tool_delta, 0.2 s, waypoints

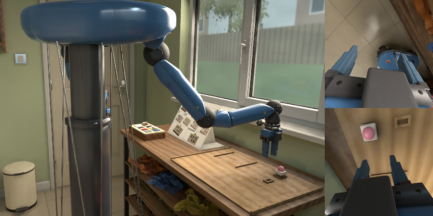R 520 441 1212, 1 100 0, -87 0 -50, 49. L -400 471 1798, 0 100 0, 94 0 -35, 94. Base. Camera 548, 0 18 98, 100 -2 0

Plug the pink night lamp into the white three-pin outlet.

R538491506500500500500 L500500500 B500500500
